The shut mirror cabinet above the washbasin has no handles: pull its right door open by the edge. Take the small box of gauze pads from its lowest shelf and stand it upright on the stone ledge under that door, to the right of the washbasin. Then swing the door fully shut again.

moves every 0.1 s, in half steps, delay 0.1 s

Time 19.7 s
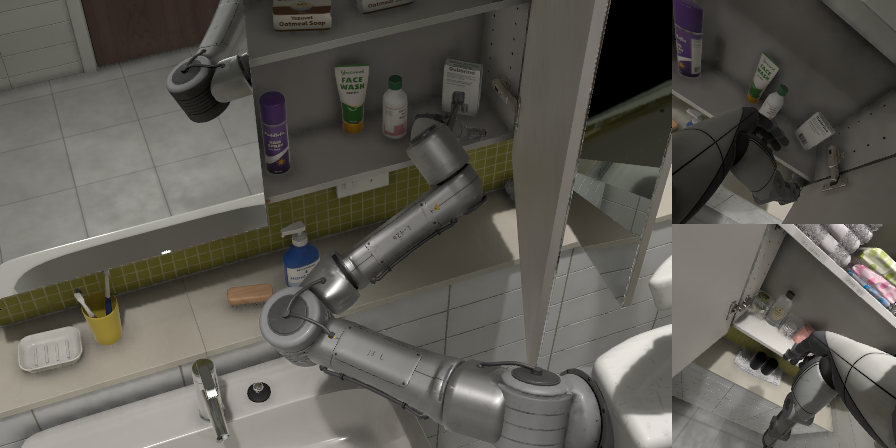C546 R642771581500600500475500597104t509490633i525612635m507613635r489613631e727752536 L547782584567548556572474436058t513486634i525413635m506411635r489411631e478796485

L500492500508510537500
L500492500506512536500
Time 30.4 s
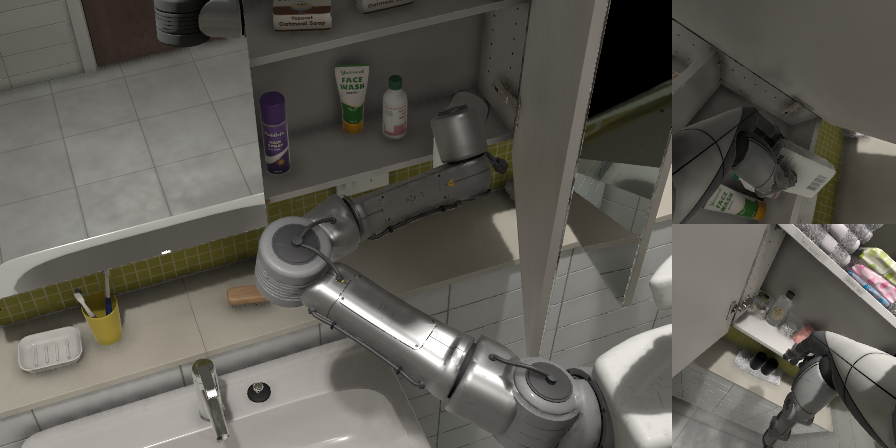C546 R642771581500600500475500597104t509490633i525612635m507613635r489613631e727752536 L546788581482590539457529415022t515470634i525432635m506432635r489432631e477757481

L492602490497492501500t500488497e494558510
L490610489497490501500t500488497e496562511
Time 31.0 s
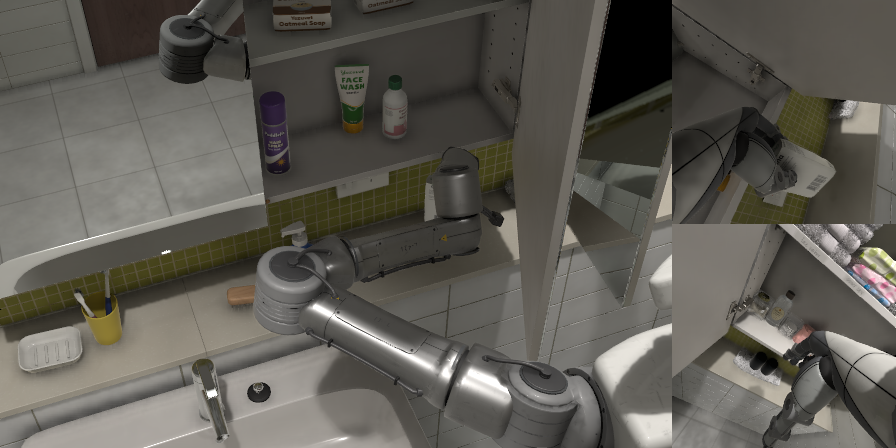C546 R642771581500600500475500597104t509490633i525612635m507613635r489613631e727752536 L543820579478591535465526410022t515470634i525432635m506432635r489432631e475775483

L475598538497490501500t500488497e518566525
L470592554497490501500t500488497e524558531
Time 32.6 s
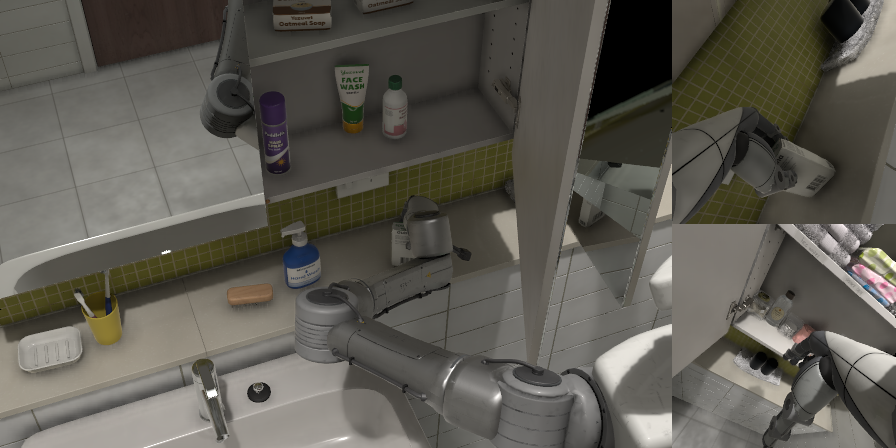C546 R642771581500600500475500597104t509490633i525612635m507613635r489613631e727751536 L529870602473592527479522405024t515471634i525432636m506432635r489431632e487808494

Lt500501500i500499500m500499500r500499500
Lt500503500i500497500m500497500r500497500
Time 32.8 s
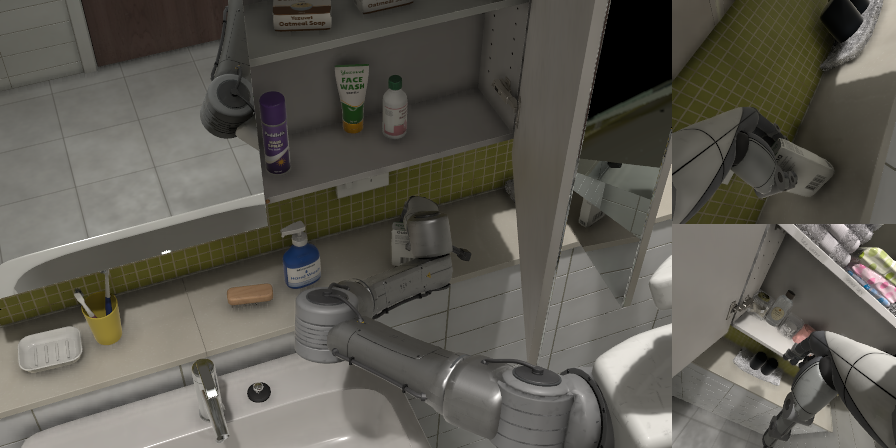C546 R642771581500600500475500597104t509490633i525612635m507613635r489613631e727751536 L529871602473592527479522405025t515472634i525431636m506431635r489431631e487808494

Lt499506500i500492500m500492500r500491500
Lt499509500i500489500m500489500r500489500
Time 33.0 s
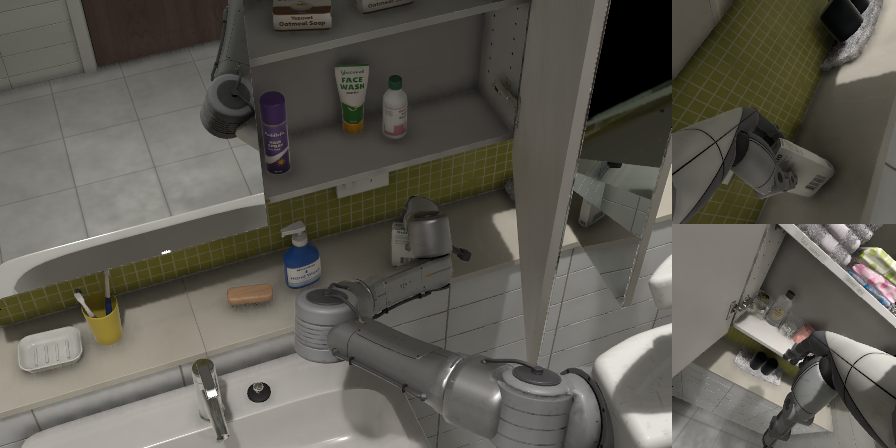C546 R642771581500600500475500597104t509490633i525612635m507613635r489613631e727751536 L529871602473592527479522405027t515473634i525430636m506430635r489429631e487808494

Lt499508500i500490500m500490500r500489500
Lt499504500m500494500r500494500
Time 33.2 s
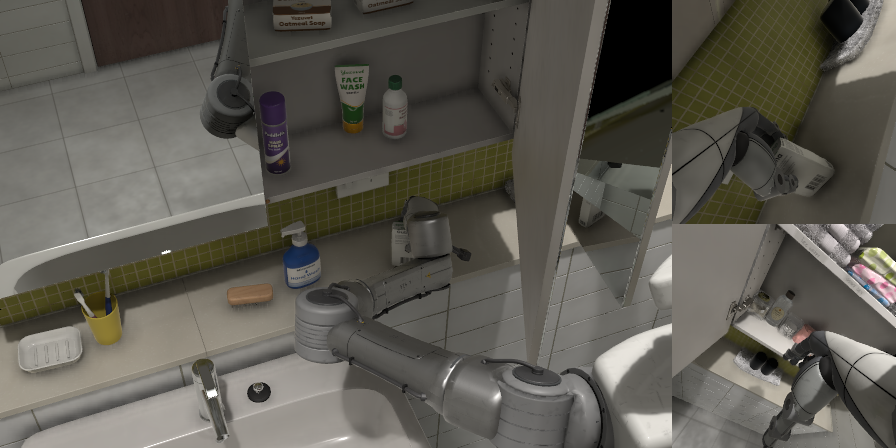C546 R642771581500600500475500597104t509490633i525612635m507613635r489613631e727751536 L529871602473592527479522405039t514478634i525423636m506423635r489422632e487808494

Lt500501500
hold
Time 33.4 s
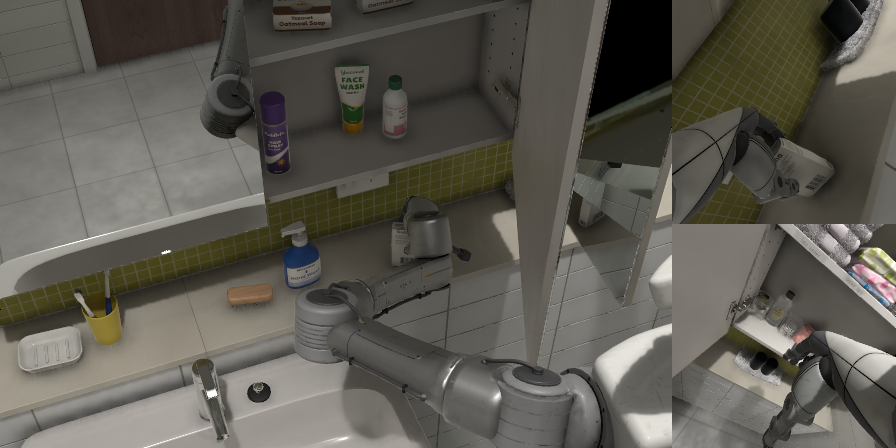C546 R642771581500600500475500597104t509490633i525612635m507613635r489613631e727751536 L529871602473592527479522405048t513482634i525418636m506418635r489417632e487808494

hold
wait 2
L504484498t500503500i500497500m500497500r500497500
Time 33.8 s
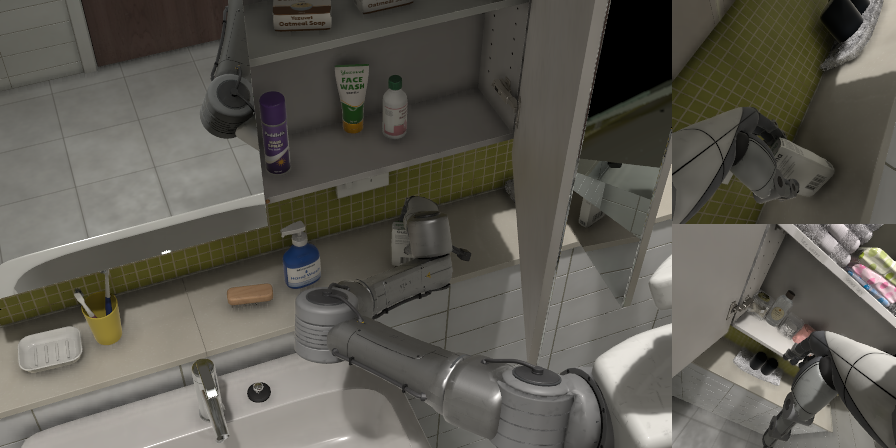C546 R642771581500600500475500597104t509490633i525612635m507613635r489613631e727751536 L529871602473592527479522405048t513482634i525417636m506417635r489416632e487808494

L509468496t500501500i500499500m500499500r500499500
L519446495t499504500i500496500m500496500r500496500e498464511
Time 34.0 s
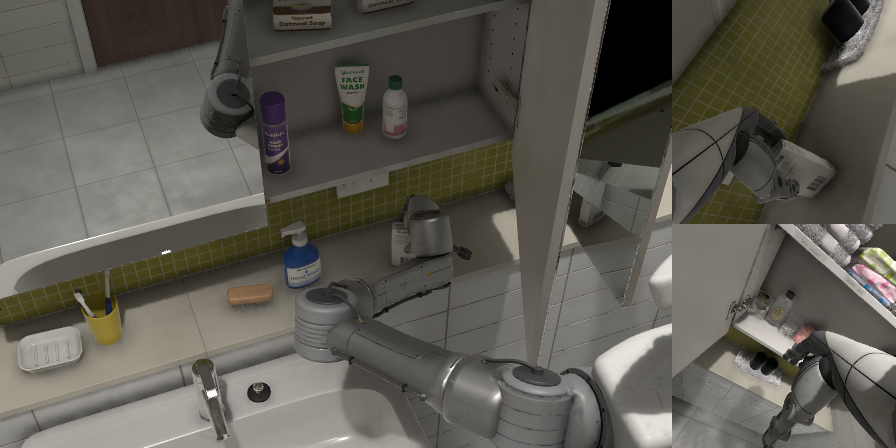C546 R642771581500600500475500597104t509490633i525612635m507613635r489613631e727751536 L529869602473592527479522405051t513483634i525416636m506416636r489415632e487807494

L528432491503500502500t500501500i500499500m500499500r500499500
L533436480510500503500t499504500i500496500m500496500r500496500
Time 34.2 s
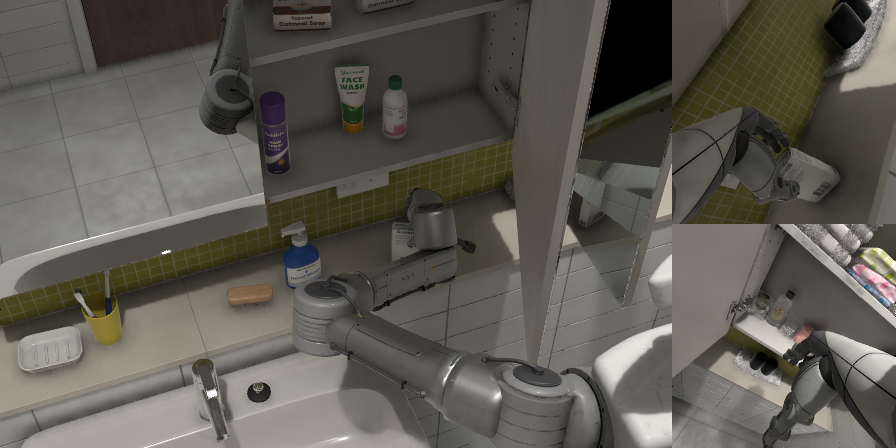C546 R642771581500600500475500597104t509490633i525612635m507613635r489613631e727751536 L532863602473592528479522405054t513485634i525414636m506414636r489413632e487804495

L535452465517502506500t500501500i500499500m500499500r500499500
L535472449527504509500t499504500i500496500m500496500r500496500
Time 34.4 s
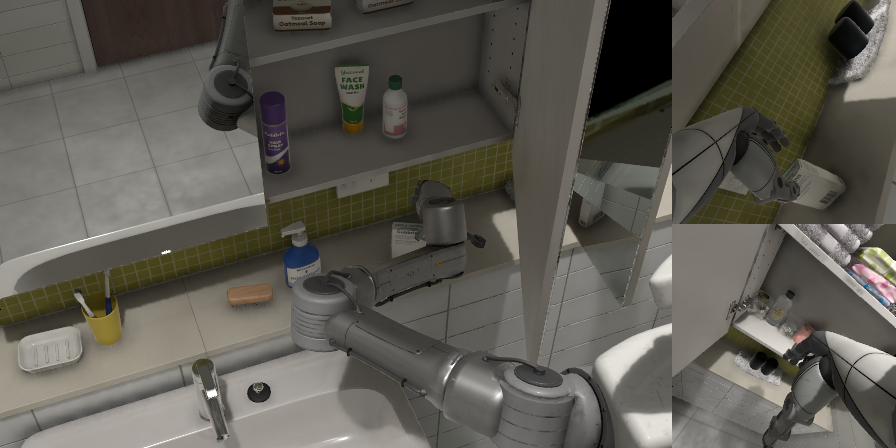C546 R642771581500600500475500597104t509490633i525612635m507613635r489613631e727751536 L535856600471590532478526406057t513486634i525413636m506413636r489412632e486801495

L537484438535504512500t500501500i500499500m500499500r500499500e491550469
L537492434537504513500t499504500i500496500m500496500r500496500e493556468
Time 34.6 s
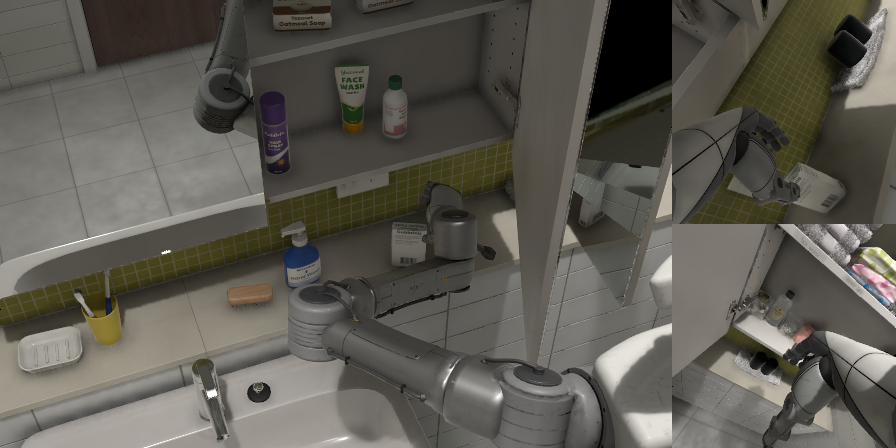C546 R642771581500600500475500597104t509490633i525612635m507613635r489613631e727751536 L539854595469585542476535410060t512487634i525411636m506411636r489410632e484804492

L537494434537504513500t500501500i500499500m500499500r500499500e500558469
L540494433538504514500t499504500i500496500m500496500r500496500e503558472
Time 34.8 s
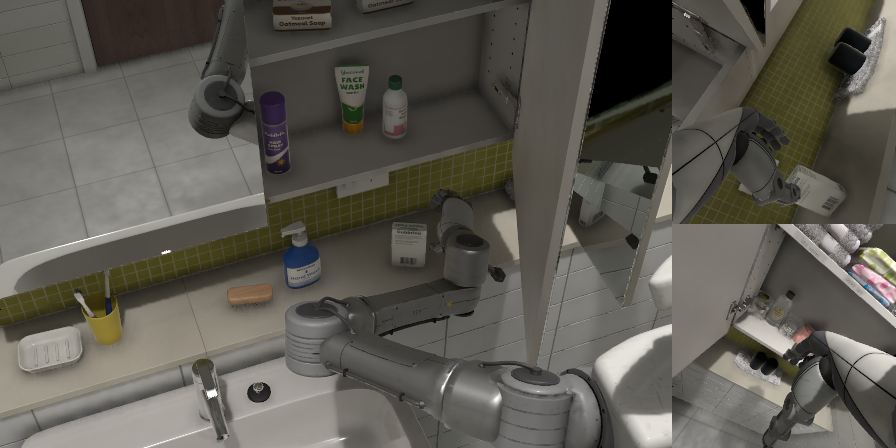C546 R642771581500600500475500597104t509490633i525612635m507613635r489613631e727751536 L543852589466578553473546415063t512489634i525410636m506409636r489409632e483809488

L540494433539506512500t500501500i500499500m500499500r500499500e508558472
L540496433539506512500t499504500i500495500m500495500r500496500e510556476
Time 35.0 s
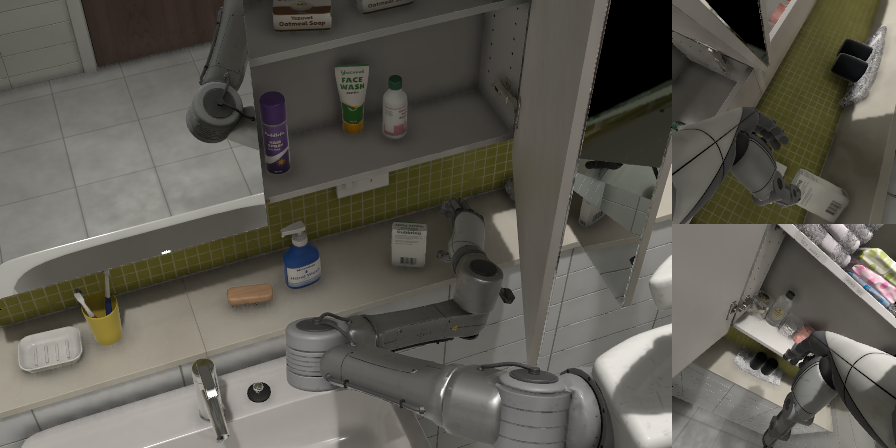C546 R642771581500600500475500597104t509490633i525612635m507613635r489613631e727751536 L547851582463568564469556423066t512490634i525408636m506408636r489407632e483815485

L539496435538504514500t500502500i500498500m500498500r500498500e514552480
L539496435538504514500t499505500i500495500m500495500r500495500e517550483
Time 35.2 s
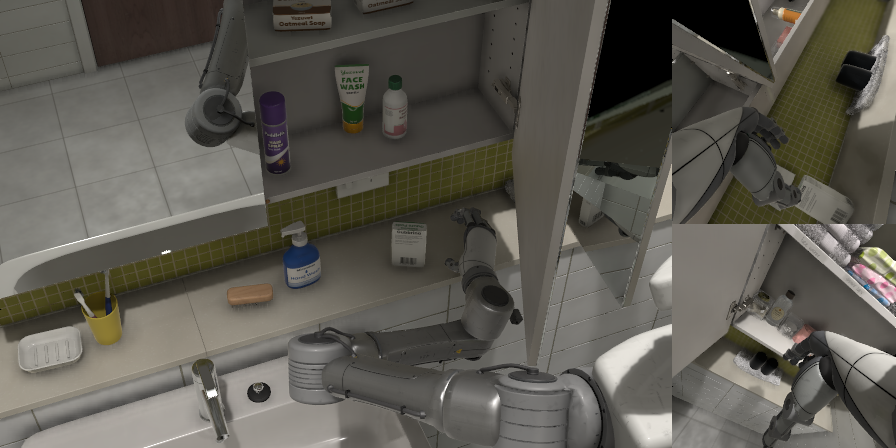C546 R642771581500600500475500597104t509490633i525612635m507613635r489613631e727751536 L551850576462557573465565432070t512492634i525406636m506406636r489406632e484821482

L540496438537504513500t500502500i500498500m500498500r500498500e518546485
L538496437538504514500t499505500i500496500m500496500r500495500e519544488
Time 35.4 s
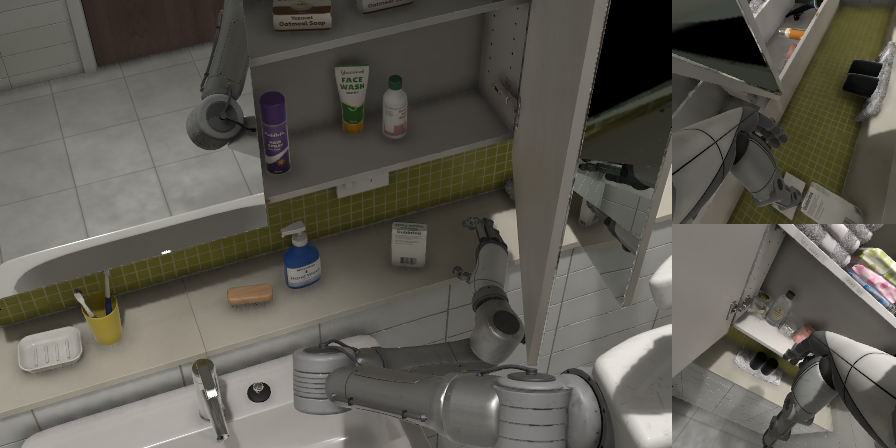C546 R642771581500600500475500597104t509490633i525612635m507613635r489613631e727751536 L555849570461544581461571442074t511494634i525404636m506404636r489403632e486826480

L538496437538506514500t500502500r500498500e521540492
L538498437538506514500t499505500i500495500m500495500r500495500e523538493
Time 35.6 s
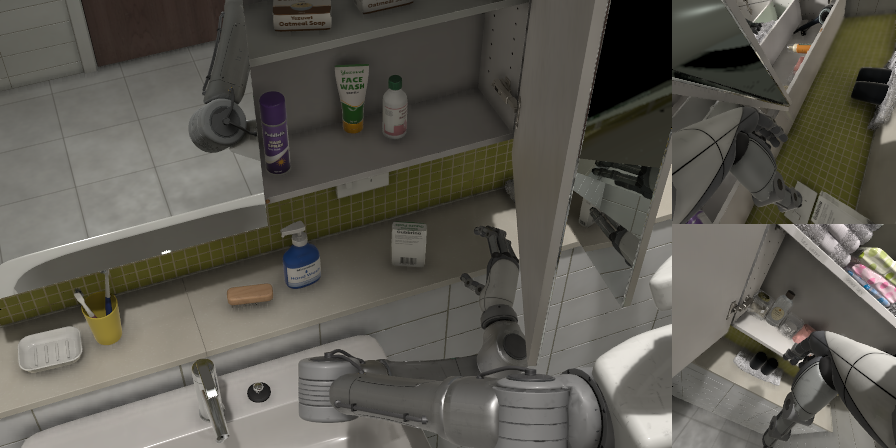C546 R642771581500600500475500597104t509490633i525612635m507613635r489613631e727751536 L559848564460531586457577452078t511496634i525402636m506402636r489401632e488830479

L539496439539504512500t500502500i500497500m500497500r500498500e525534497
L537498438539504512500t499505500i500495500m500495500r500495500e526532499
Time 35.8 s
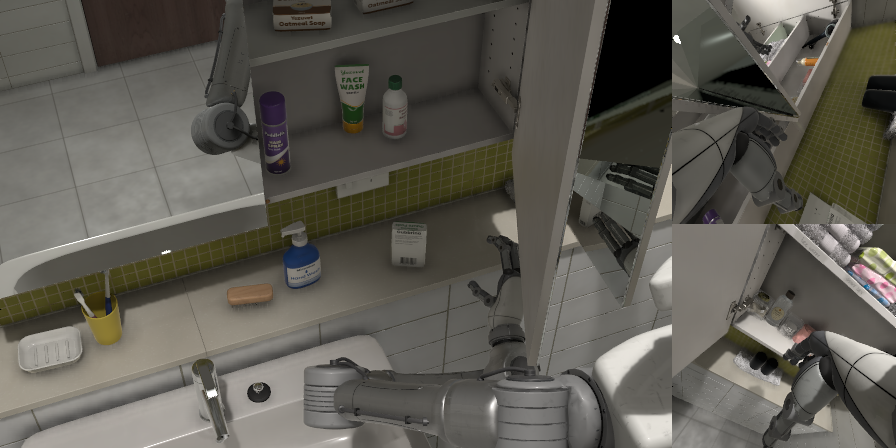C546 R642771581500600500475500597104t509490633i525612635m507613635r489613631e727752536 L563847558461517590452580464083t511499634i525399636m506399636r489399632e489834478

L539496439538504514500i500497500m500497500e526528504
L538496441538504514500t499506500i500495500m500495500r500494500e525526505
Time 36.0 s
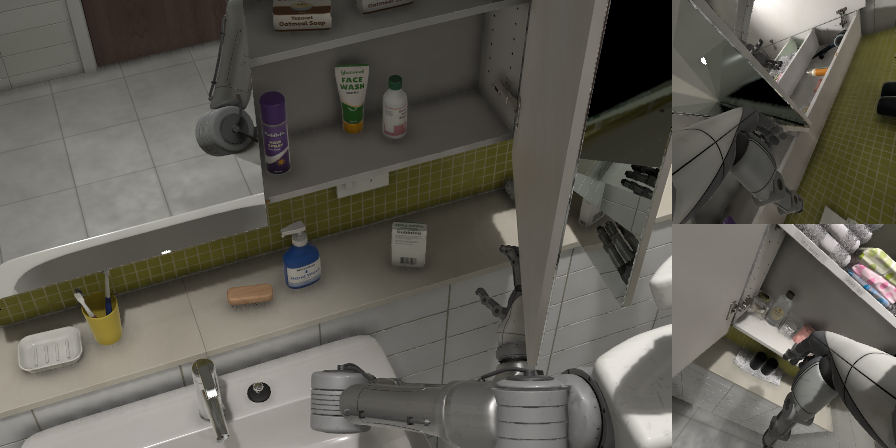C546 R642771581500600500475500597104t509490633i525612635m507613635r489613631e727751536 L567846552462503592449582476088t510501634i525396636m507397636r488396632e492837478

L538496441538504514500t500503500i500498500m500497500r500497500e526524507
L535494442537504513500t499505500i500495500m500495500r500495500e525520508
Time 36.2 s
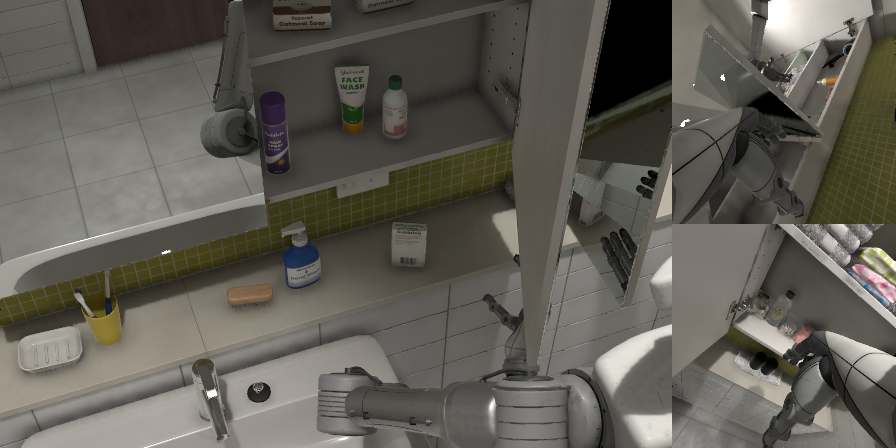C546 R642771581500600500475500597104t509490633i525612635m507613635r489613631e727751536 L571844546463488592444582489095t510505634i525393636m507394636r488393632e495840478

L530488446535504512500t499505499i500494499m500494500r500494500
L519470460529504510500
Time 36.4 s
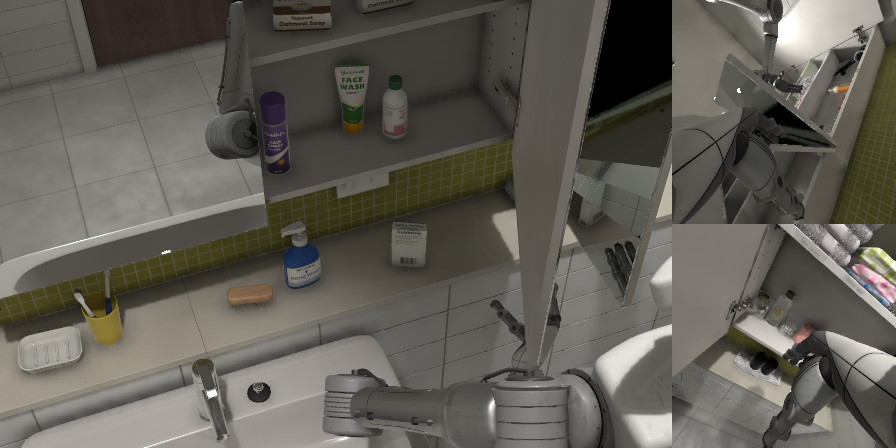C546 R642771581500600500475500597104t509490633i525612635m507613635r489613631e727751536 L575843540466475590441581500100t509507634i525390636m507391636r488390632e497842479

L504454477523502509500
L485452491516502505500
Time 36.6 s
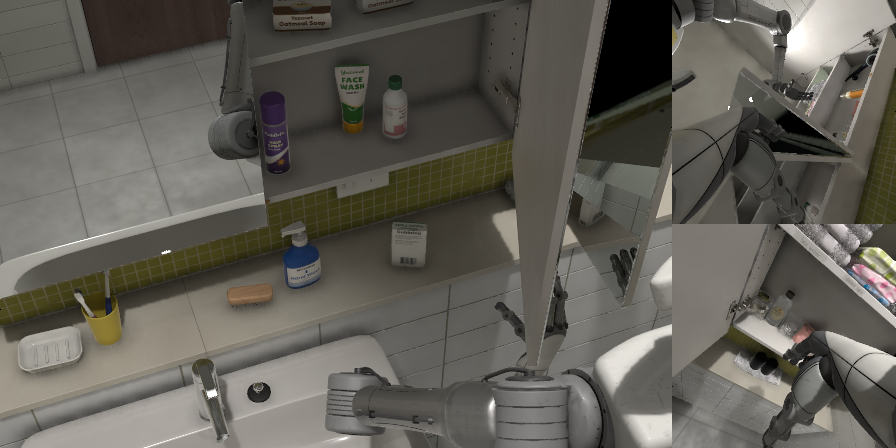C546 R642771581500600500475500597104t509490633i525612635m507613635r489613631e727751536 L576839536468465588438578508104t509510633i525388635m507388636r488387632e498843480

L470462496
L453478500503500499500e466466494
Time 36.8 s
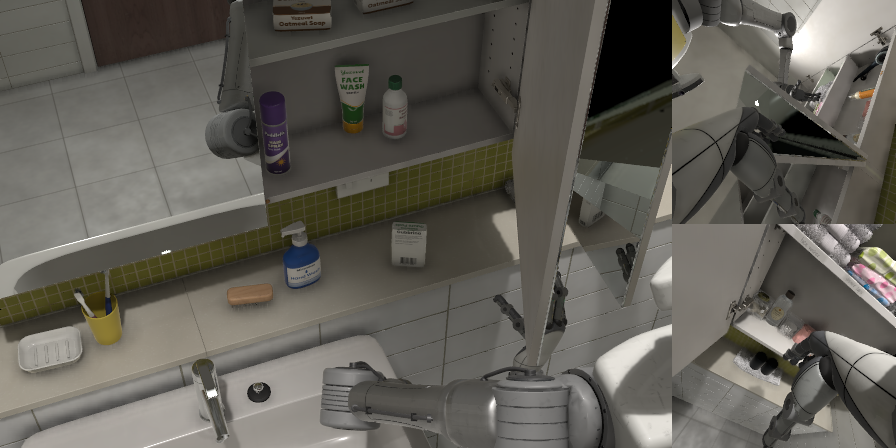C546 R642771581500600500475500597104t509490633i525612635m507613635r489613631e727751536 L574834536469461587437577512104t509510633i525388635m507388636r488387632e496840481

L441492502e463466487
L426498507502498497500r499502500e457464479
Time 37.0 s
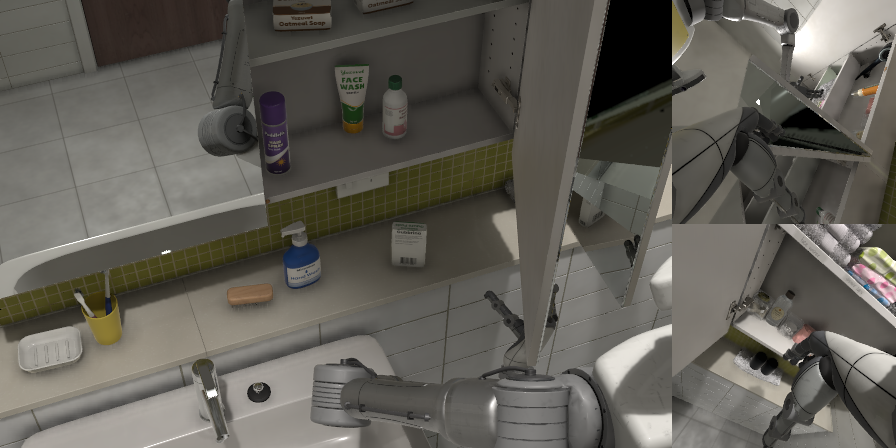C546 R642771581500600500475500597104t509490633i525612635m507613635r489613631e727751536 L570833536469460586437577512104t509510633i525388635m507388636r491383631e493836480

L413498513500500493500r497505501e455462473
L405498518498500492500r497505501e456460472
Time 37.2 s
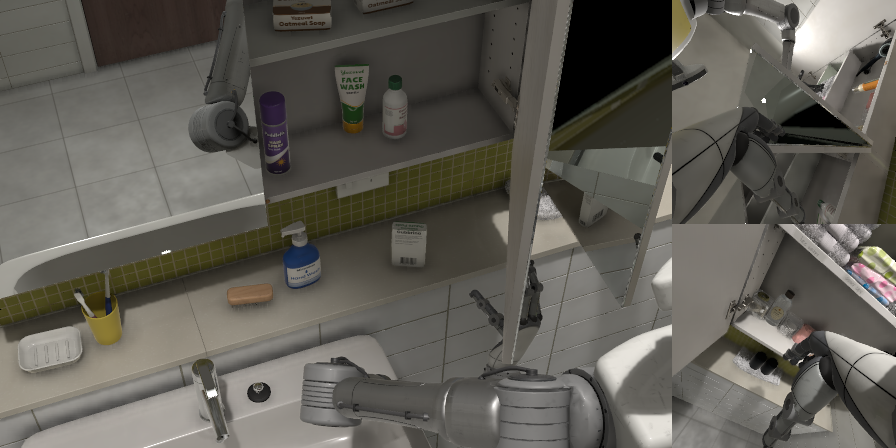C546 R642771581500600500475500597104t509490633i525612635m507613635r489613631e727751536 L562833537468460586438577513104t509510633i525388635m507388636r491384630e488833478

L404500524r497504501e460460474
L407500531500498493500r497504501e467462478
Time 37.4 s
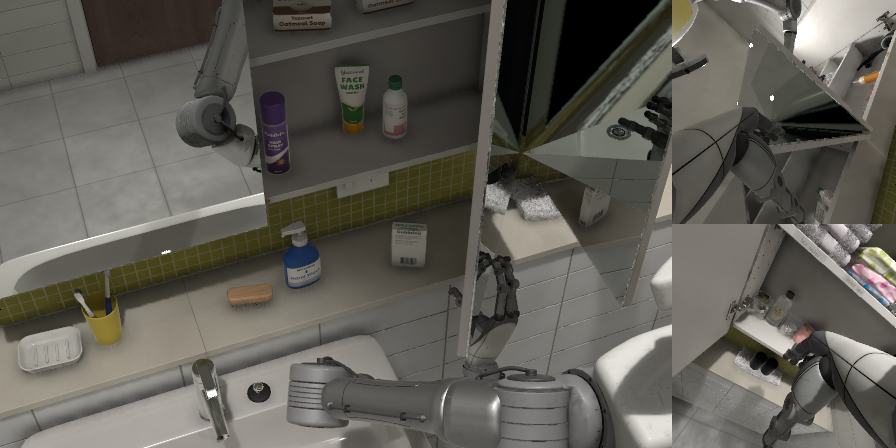C546 R642771581500600500475500597104t509490633i525612635m507613635r489613631e727751536 L552833539468462587439579512104t509510633i525388635m507388636r489386631e483828475

L411500535500498493500
L417500541498498492500
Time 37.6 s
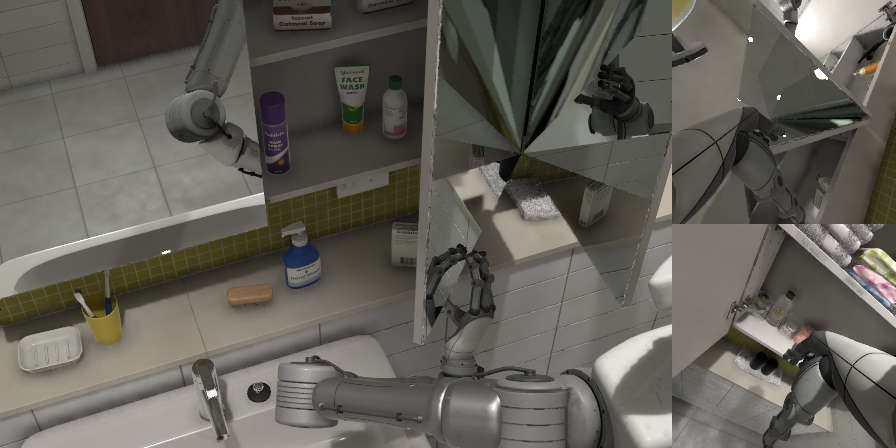C546 R641771581500600500475500597104t509490633i525612635m507613635r489613631e727751536 L542833543467463587441580512104t509510633i525388635m507388636r488387631e480824472

L422500544
L427498547499498495500r500501501
